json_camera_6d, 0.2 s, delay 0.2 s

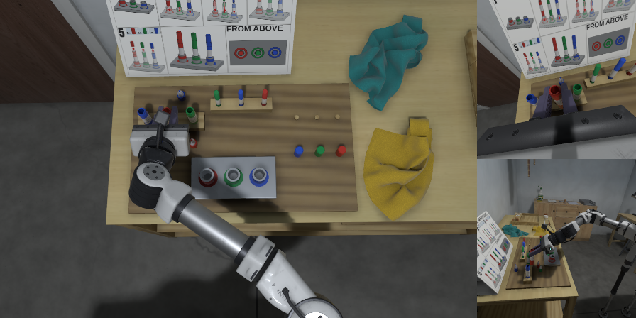R -153 -101 914, 2 -66 75, 100 0 -3, 19. Base. Camera 1001, -2 -22 -97
{"arm": {"position": [-0.153, -0.101, 0.914], "rotation": [-0.020, -0.751, -0.660, 1.000, -0.005, -0.025], "gripper": 0.019}, "base": [0.000, 0.000, 0.000]}

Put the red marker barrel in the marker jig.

{"arm": {"position": [-0.097, -0.022, 0.874], "rotation": [0.042, -0.750, -0.660, 0.994, 0.099, -0.049], "gripper": 0.000}, "base": [0.000, 0.000, 0.000]}
